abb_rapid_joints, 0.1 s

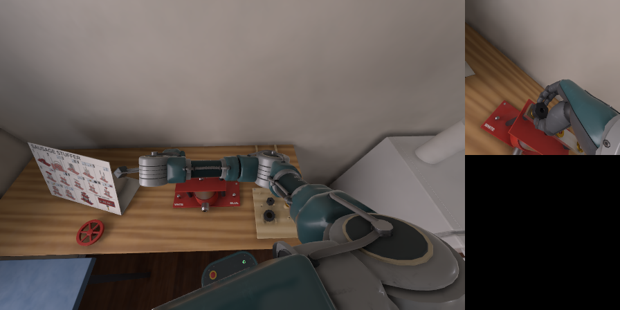R joints 47 11 -73 105 9 -104 83, 486 79 280, 3 -2 -100, 97 -23 3, 29, tips 13 23 124, 24 66 125, 6 68 124, -10 42 56, -22 42 51. Torso joints 899. Base. Camera 120 -26 839, 53 -18 -83, -33 -94 0
MoveAbsJ [46.7,11.4,-72.6,104.5,9.3,-104.4,83.2], vmax, fine, tool0;
g_MoveTo 29.3;
Set_thumb [12.9,23.0,124.1];
Set_index [24.0,66.1,124.5];
Set_middle [6.1,68.4,124.4];
Set_ring [-9.8,41.8,56.1];
Set_little [-21.6,41.6,50.9];
Set_torso [899.5];
Set_base [0.0,0.0,0.0];

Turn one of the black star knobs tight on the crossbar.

MoveAbsJ [45.7,7.5,-71.5,101.0,6.2,-111.2,89.1], vmax, fine, tool0;
g_MoveTo 14.7;
Set_thumb [13.9,26.0,124.1];
Set_index [23.9,65.1,124.5];
Set_middle [6.1,67.4,124.4];
Set_ring [-9.9,42.8,56.2];
Set_little [-21.3,41.6,50.8];
Set_base [-0.1,0.1,0.0];
